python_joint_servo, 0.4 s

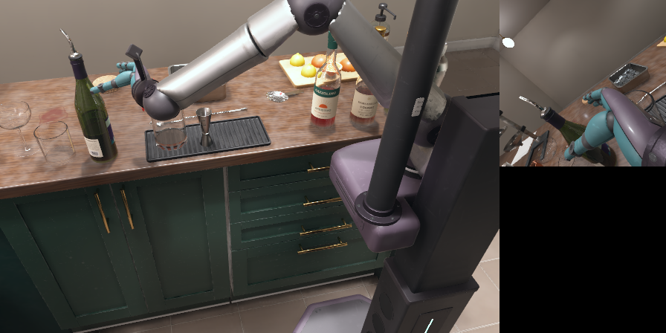R joints -77 48 -2 76 79 -53 26, 395 656 255, 48 84 -26, 87 -50 0, 96, tips 15 -12 123, 21 106 124, 4 106 125, -13 107 122, -28 104 102. Torso joints 806. Camera -548 518 740, 74 -16 -65, -22 -98 0
arm.servo_j([-1.341, 0.844, -0.030, 1.330, 1.385, -0.921, 0.449])
arm.gripper.move(0.096)
arm.move_thumb(0.015, -0.012, 0.123)
arm.move_index(0.021, 0.106, 0.124)
arm.move_middle(0.004, 0.106, 0.125)
arm.move_ring(-0.013, 0.107, 0.122)
arm.move_little(-0.028, 0.104, 0.102)
torso.move(0.806)

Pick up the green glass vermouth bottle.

arm.servo_j([-1.331, 0.906, -0.027, 1.253, 1.391, -0.913, 0.431])
